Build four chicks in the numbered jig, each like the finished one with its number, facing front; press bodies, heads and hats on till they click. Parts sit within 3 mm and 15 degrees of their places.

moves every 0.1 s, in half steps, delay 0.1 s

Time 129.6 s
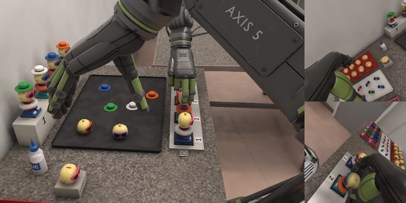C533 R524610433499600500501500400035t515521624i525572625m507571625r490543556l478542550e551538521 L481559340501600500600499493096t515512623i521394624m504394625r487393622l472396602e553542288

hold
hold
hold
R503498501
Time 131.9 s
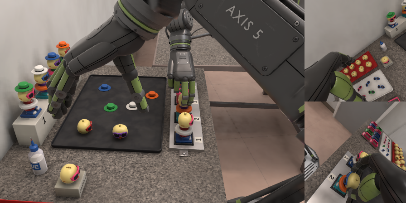C533 R524611433499600500502500400035t515521624i524571625m507571625r490543556l478542550e551539521 L481559340501600500600499493096t515512623i521394624m504394625r487393622l472396602e553542288

R503502501t500499500i500501500m500501500
Rt500497500i500503500m500503500
Rt500495500i500505500m500505500
R503496501t500493500i500509500m500510500r500498504l500499503
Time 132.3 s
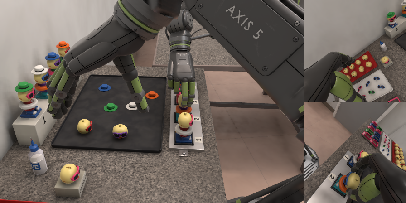C533 R524612433499600500502500400039t515518624i524573625m507572626r490543556l478542550e551539521 L481559340501600500600499493096t515512623i521394624m504394625r487393622l472396602e553542288

R503490501i500506500m500508500r500499504
R500470500500502500500t500498500m500504500r500498507l501498506
R493454499500508500500l500499503e501472497
R473462491500526500500r500500504
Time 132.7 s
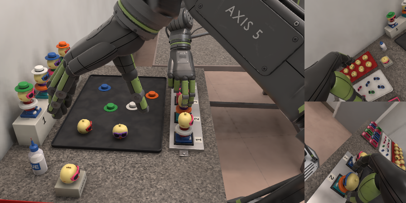C533 R523609433499600500502500400053t515512624i524580625m507581626r490541560l478540554e551538521 L481559340501600500600499493096t515512623i521394624m504394625r487393622l472396602e553542288

R455478482500546500500r500500502l500500502
R442492477500558500500r500500502
R437498475500562500500
R437504475500564500500r500500502l500500502
